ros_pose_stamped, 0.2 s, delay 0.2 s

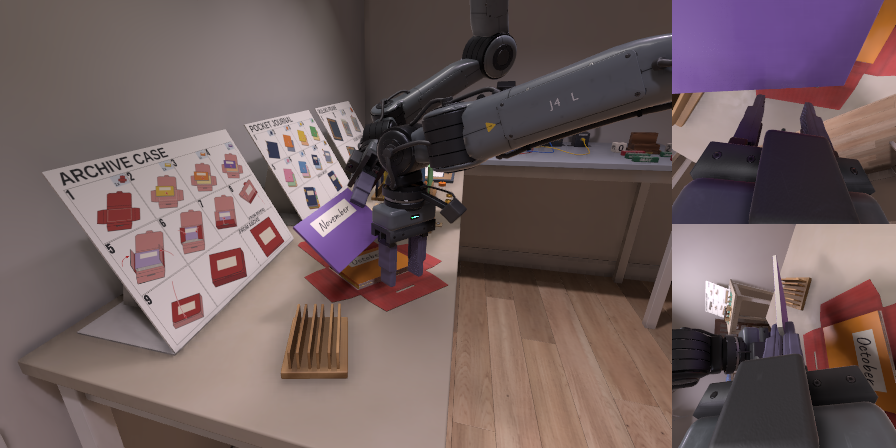R 302 -18 152, 33 84 -42, 36 -53 -77, 5. L 234 77 55, 0 0 -100, -87 -50 0, 50. Base. Camera 351 628 365, -1 -93 -37, -100 3 -4
right_pose: {position: {x: 0.3018, y: -0.0178, z: 0.1524}, orientation: {x: -0.839, y: -0.077, z: -0.243, w: 0.480}}
right_gripper: {position: 0.0055}
left_pose: {position: {x: 0.2344, y: 0.0772, z: 0.0552}, orientation: {x: -0.866, y: 0.501, z: 0.001, w: 0.001}}
left_gripper: {position: 0.0496}
base: {forward: 0.0000, left: 0.0000, turn_left: 0.000}

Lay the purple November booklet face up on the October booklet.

right_pose: {position: {x: 0.2833, y: -0.0370, z: 0.1454}, orientation: {x: -0.854, y: 0.059, z: -0.190, w: 0.481}}
right_gripper: {position: 0.0052}
left_pose: {position: {x: 0.2345, y: 0.0769, z: 0.0555}, orientation: {x: -0.866, y: 0.501, z: 0.000, w: 0.001}}
base: {forward: 0.0001, left: 0.0000, turn_left: 0.000}
